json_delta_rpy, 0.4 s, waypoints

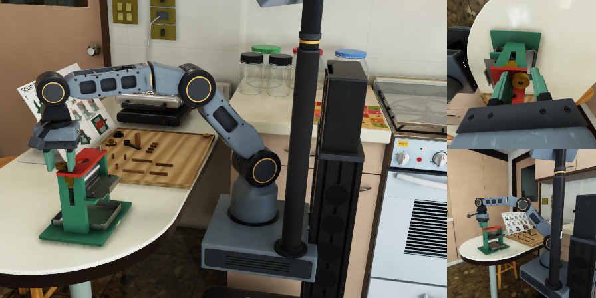R 506 289 962, 0 -1 -100, 97 24 -1, 37. Base. Camera -54 1248 1436, 15 -91 -38, -98 -18 2

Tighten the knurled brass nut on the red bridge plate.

{"arm": {"position": {"x": 0.0, "y": 0.0, "z": 0.9}, "rotation": {"roll": 0.6, "pitch": 0.0, "yaw": 49.7}}, "base": {"forward": -0.1, "left": 0.0, "turn_left": 0.0}}
